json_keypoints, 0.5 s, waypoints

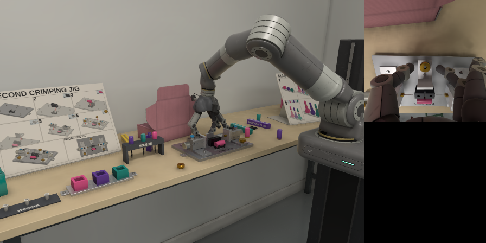R 270 -477 895, 0 -12 -99, -100 3 0, 54, tips 0 -40 176, 30 115 165, 0 38 178, -30 118 163. Base. Camera 1046 460 1283, -56 -79 -27, -82 58 0
{"arm": {"points": [270.3, -461.8, 1014.4, 307.1, -478.0, 895.3, 232.8, -475.5, 895.3], "thumb": [0.0, -39.8, 175.9], "index": [30.3, 115.1, 165.1], "middle": [0.0, 37.8, 178.1], "ring": [-30.3, 117.8, 162.9]}, "base": [0.0, 0.0, 0.000]}

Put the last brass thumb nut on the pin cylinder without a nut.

{"arm": {"points": [273.9, -438.9, 1056.9, 314.3, -449.6, 938.2, 238.8, -459.3, 937.8], "thumb": [0.0, -40.9, 176.2], "index": [30.3, 124.3, 156.9], "middle": [0.0, 38.8, 178.0], "ring": [-30.3, 124.1, 157.8]}, "base": [-0.1, 0.0, 0.000]}
